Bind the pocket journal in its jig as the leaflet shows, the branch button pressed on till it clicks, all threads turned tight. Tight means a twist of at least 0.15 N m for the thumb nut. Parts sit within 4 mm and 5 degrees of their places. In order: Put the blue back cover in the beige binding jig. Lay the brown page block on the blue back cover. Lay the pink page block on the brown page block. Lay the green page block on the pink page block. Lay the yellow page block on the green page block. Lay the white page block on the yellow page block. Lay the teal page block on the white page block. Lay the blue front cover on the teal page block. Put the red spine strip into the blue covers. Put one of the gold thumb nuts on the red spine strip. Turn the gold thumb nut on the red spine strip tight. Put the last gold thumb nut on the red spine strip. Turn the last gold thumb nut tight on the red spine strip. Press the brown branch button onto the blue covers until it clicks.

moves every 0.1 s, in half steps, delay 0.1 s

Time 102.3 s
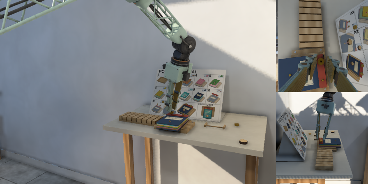C510 R537574555487597520558491581032e470432473

R500508500470436472500
R500516500477452477500
R500520500483468485500
R500516500491484492500
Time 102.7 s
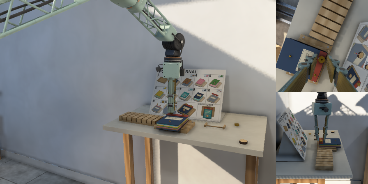C510 R537576556497600503525498597032e466434480

R500512500496496495468
hold
hold
hold
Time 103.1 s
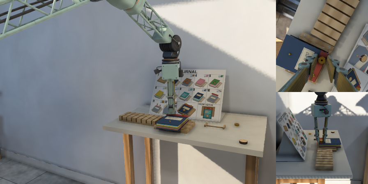C510 R537578556500600500521500598028e464436483

hold
hold
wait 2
R500500500500534500500
R500500500500570500500
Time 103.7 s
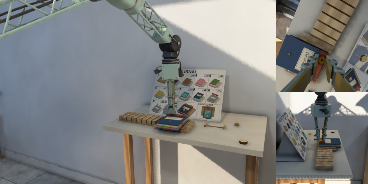C510 R537578556500600500523500597021e464436483

R500500500500584500500
R500500500500584500500
R500500500500584500500
R500500500500584500500
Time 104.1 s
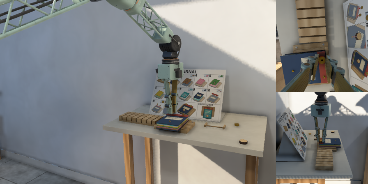C510 R537578556500600500575500566021e464436483

R500500500500582500500
R500500500500584500500
R500500500500584500500
R500500500500584500500
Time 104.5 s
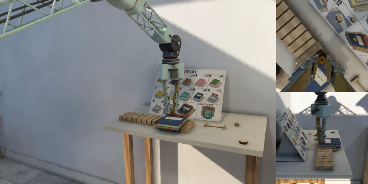C510 R537578556500600500599500511021e464436483

R500500500500584500500
R500500500500584500500
R500500500500582500500
R500500500500582500500
